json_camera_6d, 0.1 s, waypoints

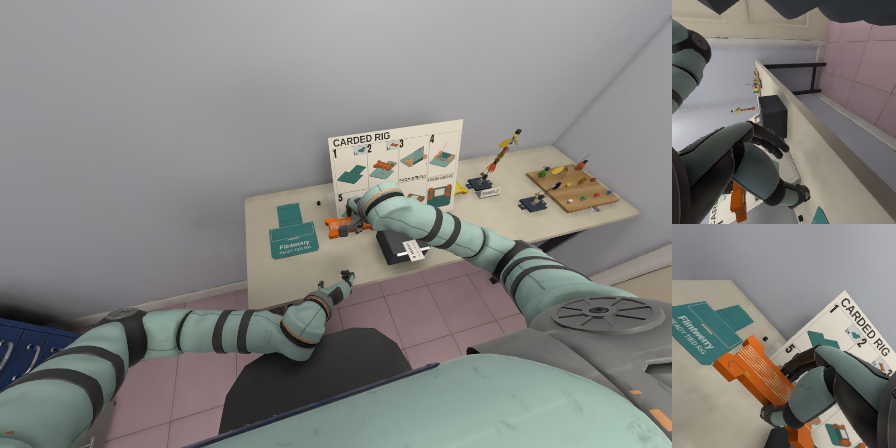R 49 -3 596, -2 58 82, -25 -79 56, 37, tips 13 14 104, 18 64 105, 3 64 105. L -8 147 587, -21 -17 96, -95 28 -16, 48, tips 13 -9 105, 18 -70 106, 4 -70 105. Base. Head -15 51. Camera 627, 2 -58 -82
{"right": {"position": [0.049, -0.003, 0.596], "rotation": [-0.967, 0.197, -0.159, -0.253, -0.791, 0.557], "gripper": 0.037, "thumb": [0.013, 0.014, 0.104], "index": [0.018, 0.064, 0.105], "middle": [0.003, 0.064, 0.105]}, "left": {"position": [-0.008, 0.147, 0.587], "rotation": [0.239, 0.946, 0.220, -0.948, 0.276, -0.157], "gripper": 0.048, "thumb": [0.013, -0.009, 0.105], "index": [0.018, -0.070, 0.106], "middle": [0.004, -0.070, 0.105]}, "base": [0.000, 0.000, 0.000], "head": [-0.260, 0.891]}

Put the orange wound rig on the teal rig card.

{"right": {"position": [0.049, -0.003, 0.595], "rotation": [-0.967, 0.194, -0.163, -0.253, -0.792, 0.555], "gripper": 0.022, "thumb": [0.013, 0.021, 0.103], "index": [0.018, 0.060, 0.104], "middle": [0.003, 0.061, 0.104]}, "left": {"position": [-0.008, 0.148, 0.586], "rotation": [0.246, 0.945, 0.217, -0.946, 0.283, -0.159], "gripper": 0.048, "thumb": [0.013, -0.009, 0.105], "index": [0.018, -0.069, 0.106], "middle": [0.004, -0.071, 0.105]}, "base": [0.043, 0.070, 0.002], "head": [-0.259, 0.888]}
